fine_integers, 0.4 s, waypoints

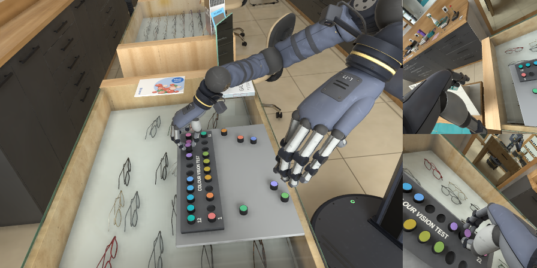R 636 -327 849, 2 -1 -100, 96 -28 2, 15, tips 15 32 124, 24 63 125, 6 61 126, -10 41 61, -21 40 56. L 601 112 1116, 0 0 -100, -100 0 0, 96, tips 15 12 123, 21 -106 124, 4 -106 125, -13 -107 122, -28 -104 102. Base. Camera 886 356 1435, -32 -73 -61, -88 46 -9
63610,-32666,84882,25044,18716,153,1493,1508,3177,12413,2385,6257,12512,646,6083,12551,-952,4063,6127,-2128,4018,5558,60050,11227,111558,22220,-22192,-15,9600,1509,1199,12309,2107,-10566,12423,400,-10620,12530,-1252,-10689,12154,-2812,-10439,10221,0,0,0

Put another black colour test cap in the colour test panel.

63515,-32632,84292,25028,18707,154,5,1408,3477,12413,2326,6147,12532,638,5834,12467,-1052,4163,6027,-2128,4018,5458,60034,11223,111568,22219,-22194,-11,9600,1509,1198,12309,2107,-10566,12423,400,-10619,12530,-1252,-10689,12154,-2812,-10439,10221,7,0,0
